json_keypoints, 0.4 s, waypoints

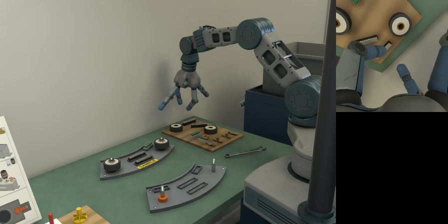R 711 -7 115, 21 0 -98, 98 7 21, 36, tips 0 -27 158, 124 0 138, 0 27 157, -124 0 138. Camera -448 787 582, 80 -49 -34, -53 -85 -4
{"arm": {"points": [685.7, -7.7, 232.3, 683.5, -9.2, 109.2, 737.9, -5.1, 120.8], "thumb": [0.0, -27.4, 157.7], "index": [123.9, 0.0, 138.3], "middle": [0.0, 27.3, 157.0], "ring": [-123.9, 0.0, 138.2]}}

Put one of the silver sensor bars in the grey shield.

{"arm": {"points": [737.6, -32.0, 199.8, 711.0, -36.1, 79.6, 766.0, -27.8, 80.0], "index": [124.2, 0.0, 138.0], "middle": [0.0, 27.4, 156.9], "ring": [-124.2, 0.0, 137.9]}}
